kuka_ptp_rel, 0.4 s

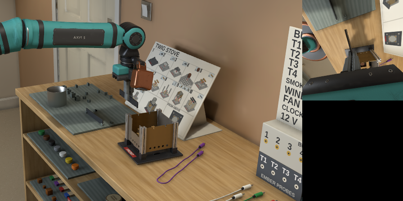R joints 25 -2 97 0 85 88, 589 -241 166, 0 1 -100, 92 -39 0, 2. Base. Camera -669 -1296 795, 74 56 -36, 62 -79 4

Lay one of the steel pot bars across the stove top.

PTP_REL {A1 7.78, A2 1.48, A3 -1.87, A4 0.01, A5 0.48, A6 -6.41}
GRIP(0.4)
